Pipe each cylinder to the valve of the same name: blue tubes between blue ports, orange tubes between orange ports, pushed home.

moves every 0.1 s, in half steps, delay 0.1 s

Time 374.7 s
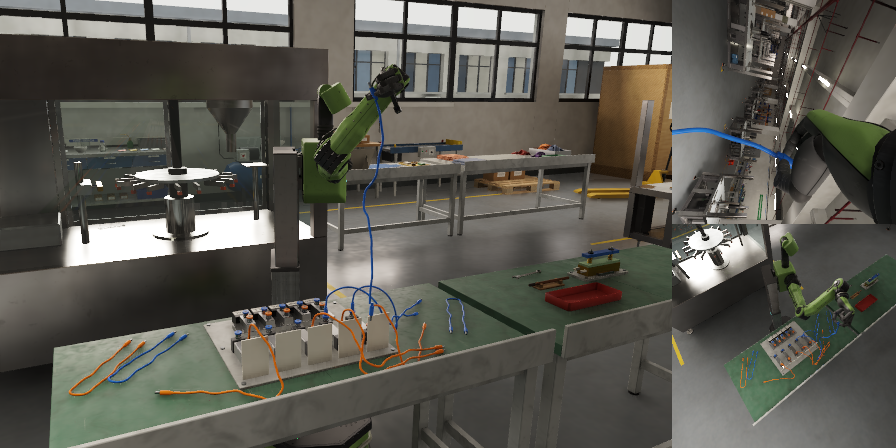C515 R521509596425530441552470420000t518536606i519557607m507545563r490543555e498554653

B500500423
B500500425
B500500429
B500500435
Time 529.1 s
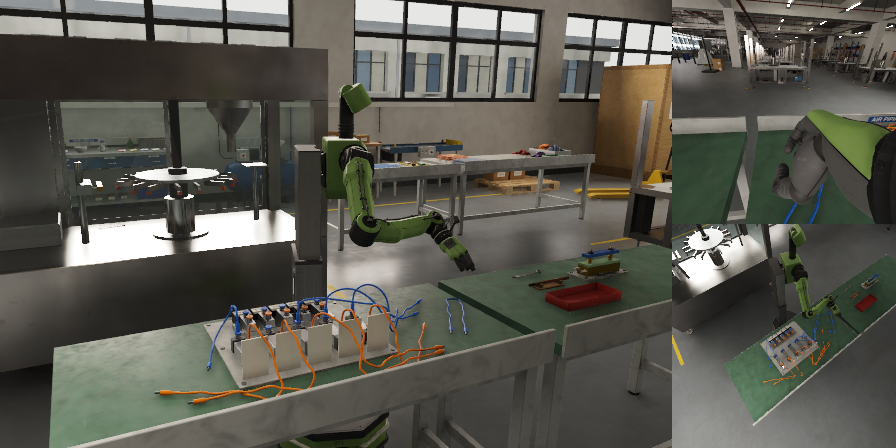C515 R624660692554584491499490401009t517530606i518564608m506543574r490540566e531623691

R488520462507538499500
R489522465507536499500
R489524465506536501500
R489526466506536501500
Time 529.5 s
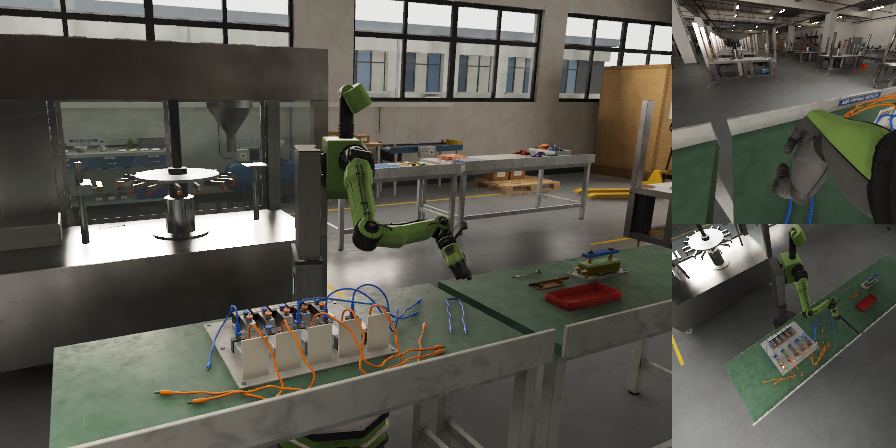C515 R621665684550584481471496404009t517530606i518564608m506543574r490540566e534628695

R488526468507536499500
R487528470507538499500
R488530473507538499500
R489530475506536501500
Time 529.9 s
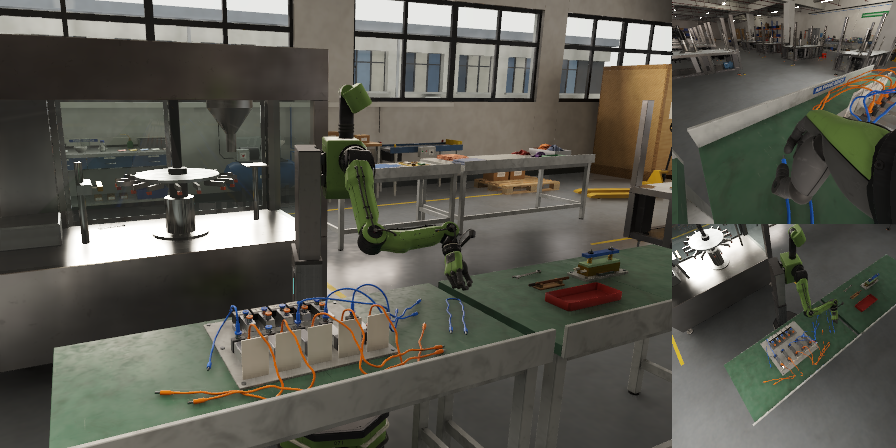C515 R618671677544585472445501416009t517530606i518564608m506543574r490540566e539632700

R488532477506536501500
R487534479506538501500
R487534481506538501500
R485534485504536502500
